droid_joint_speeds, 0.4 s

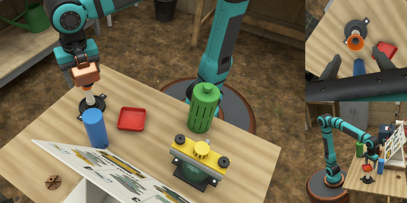R joints 32 -7 105 0 82 -87, 502 -280 161, 0 0 -100, -81 58 0, 74. Camera 879 164 695, -57 -31 -76, -49 87 1

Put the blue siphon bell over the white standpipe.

[-0.41, 0.11, -0.23, -0.01, 0.12, -0.14, 0.25]
